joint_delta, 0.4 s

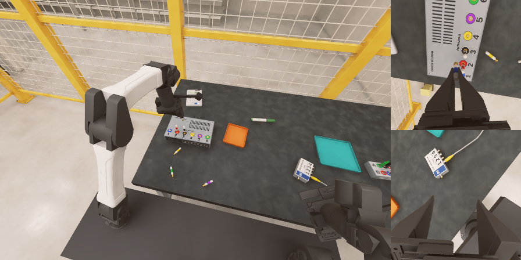R joints 3 -56 144 63 104 -116, 237 -370 184, 49 -21 -85, -81 -48 -35, 75. L joints 8 31 70 73 88 111, 499 187 161, 11 -6 -99, -97 -22 -9, 8. Camera 27 17 699, 59 14 -79, 22 -98 0

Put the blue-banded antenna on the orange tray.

L606504518349499486492
